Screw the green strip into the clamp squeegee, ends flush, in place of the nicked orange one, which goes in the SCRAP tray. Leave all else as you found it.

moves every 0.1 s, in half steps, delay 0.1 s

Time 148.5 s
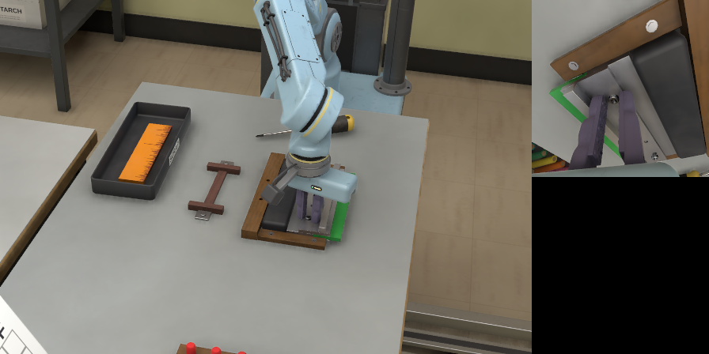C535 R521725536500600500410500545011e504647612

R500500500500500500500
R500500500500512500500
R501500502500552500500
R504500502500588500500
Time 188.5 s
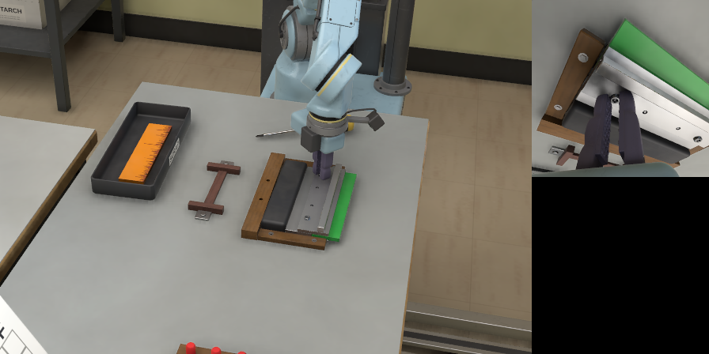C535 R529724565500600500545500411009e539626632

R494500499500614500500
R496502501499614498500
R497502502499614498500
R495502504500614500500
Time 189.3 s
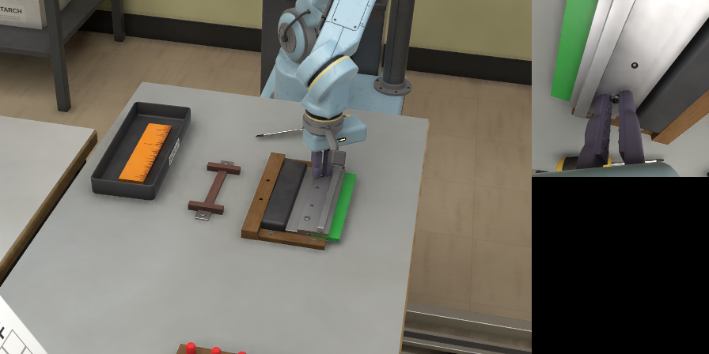C535 R528724566499600500405499470009e556631630

R499502506500614500500
R501502504500608500505
R502500503500568500500
hold
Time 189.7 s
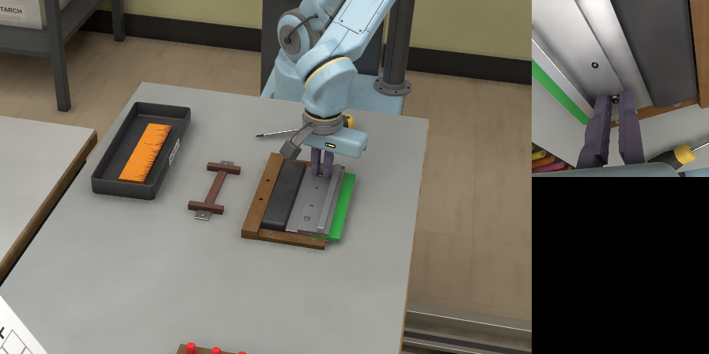C535 R527724567499600500414500551009e567637629

hold
R498502501
R497502502
R497500502500500500500
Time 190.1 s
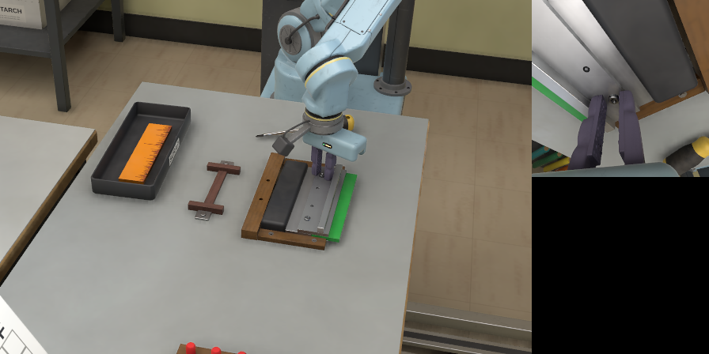C535 R528724567499600500419500559014e568638628

hold
hold
hold
R499500496500452500500
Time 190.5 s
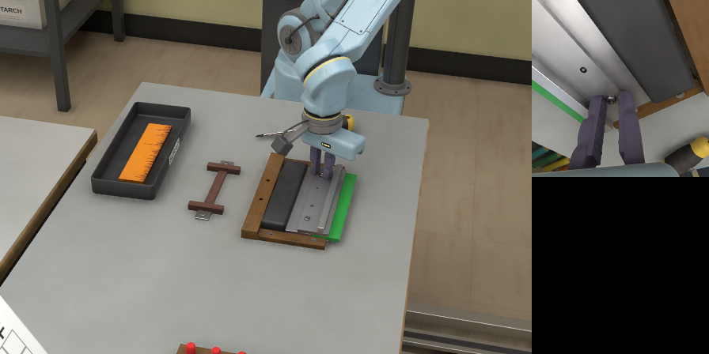C535 R527724567499600500419500559014e568638629

R500500493500404500500
R500500493500388500500
R501500492500386500500
R501500492500388500500
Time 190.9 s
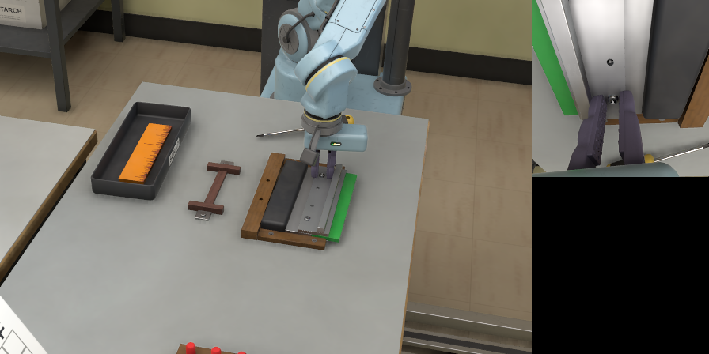C535 R527724566499600500400499495014e560633629

R502500493500388500500
R504500495500384500500
R505500496500386500500
R506500498500384500500
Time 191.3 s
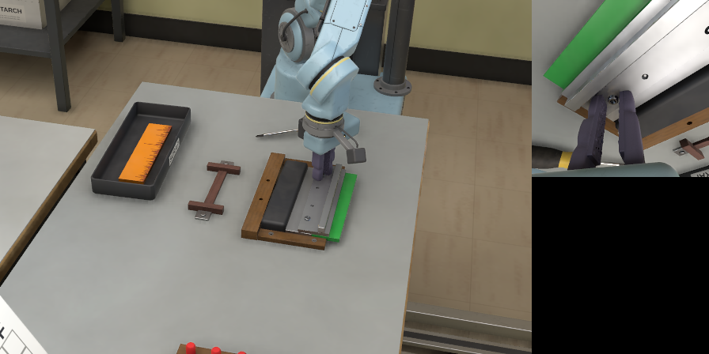C535 R528725565499600500439499421014e550630630

R506500498500388500500
R506500498500388500500
R507500500500386500500
R507500502500386500500
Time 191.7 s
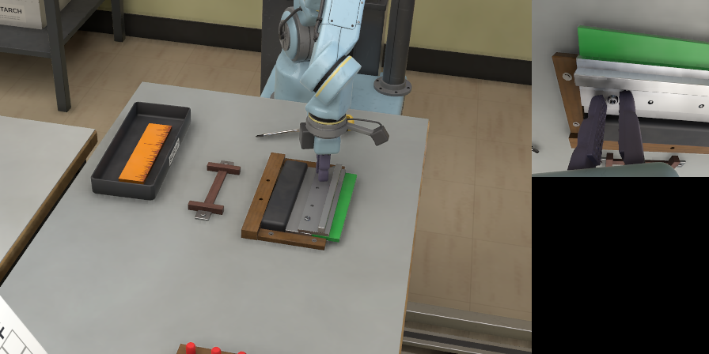C535 R530725564500600499531499405014e540627631

R506500505500386500500
R505500506500388500500
R504500505500388500500
R502500506500386500500
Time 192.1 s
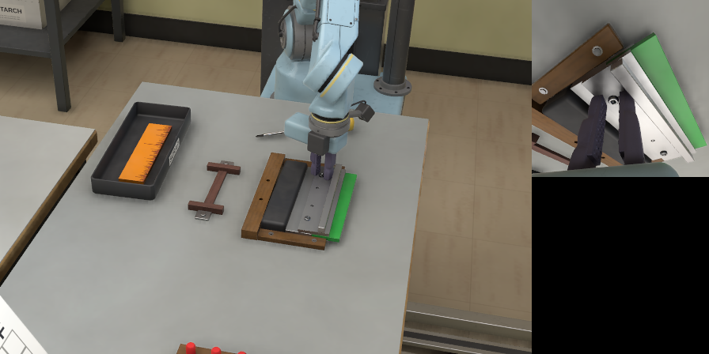C535 R531725565501600500587499452014e535626632

R502500506500392500500
R498500504500436500500
R496500501500476500494
hold
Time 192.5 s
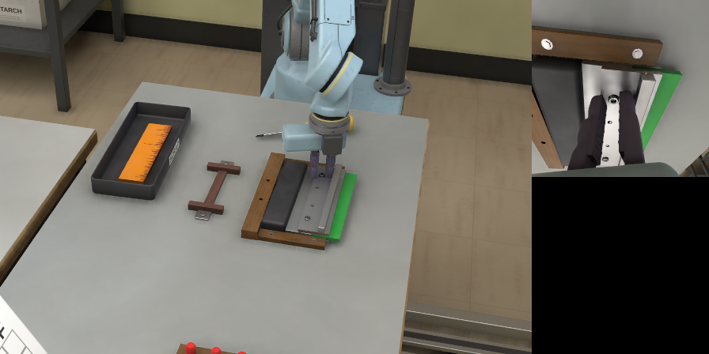C535 R531725566501600500599499512014e529625633

hold
hold
R500500500500510500500
R499500498500550500500
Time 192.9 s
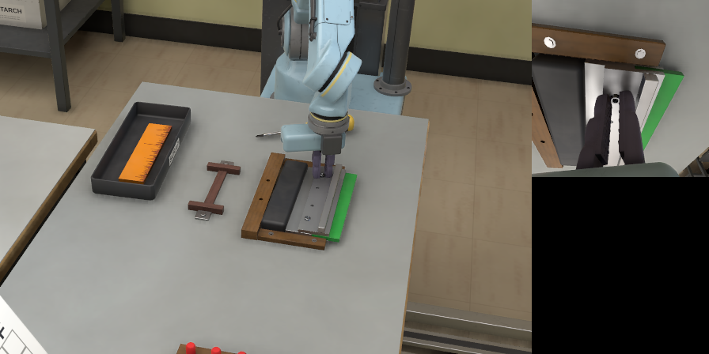C535 R530725566501600500599499511009e529625633

R499500496500592500500
R499500496500610500500
R498500497500612500500
R496500498500614500500
